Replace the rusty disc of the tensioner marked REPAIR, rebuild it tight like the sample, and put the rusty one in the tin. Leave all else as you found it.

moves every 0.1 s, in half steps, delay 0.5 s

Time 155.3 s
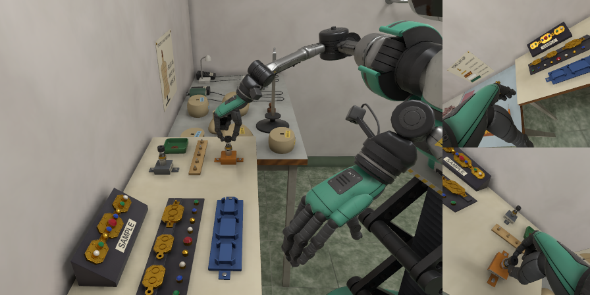C528 R497620494500600499401500511008t515530625i515563626m507544574r490540566l478539559e588564546 L533599355499600500597501523096t515512623i521394624m504394625r488393622l472396602e612586304

R500498498502620500500m500500497r500500497l500500498
R500498498502618500500m500500497l500500498e413478427
R500498498502618500500m500500497r500500497l500501498
R500498498502618500500
R498498498502620498500t504514496m500500497r500501497l500501498e450502441
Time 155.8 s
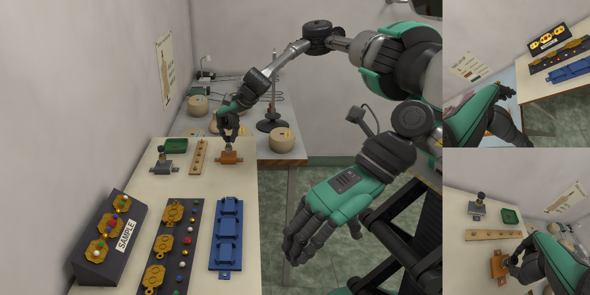C528 R498621494500600499443501582006t514531624i516561625m507544571r490540563l479539556e568555537 L533599355499600500597501523096t515512623i521394624m504394625r488393622l472396602e612586304

R498498500500620498500e462502451
R498498500500620500500m500500497r500501498l500501498e471498460
R498500500500618502500
R496498501500618500500t505514496m500501498r499501498
R498498502498618500500
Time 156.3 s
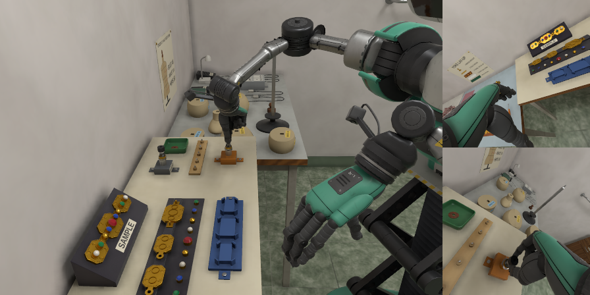C528 R498621494500600500540500591006t513531624i516561625m507544567r490540559l479541553e551553521 L533599355499600500597501523096t515512623i521394624m504394625r488393622l472396602e612586304

R498498502498620502500
R499498504500620502500e522510535
R499498504500620500500
R499498504498620502500
R499498504498620502500
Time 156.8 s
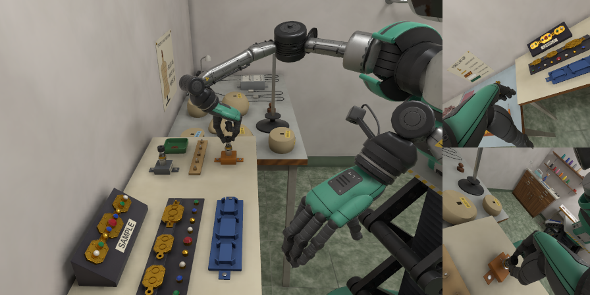C528 R497621493500600501599500514006t514532624i515561625m507545563r490542556l478542551e547556516 L533599355499600500597500523096t515512623i521394624m504394625r488393622l472396602e612586304

R501498504498620502500
R501498504498620502500
R501498504498616502500
R503498504498590502500
R502498502498562502500
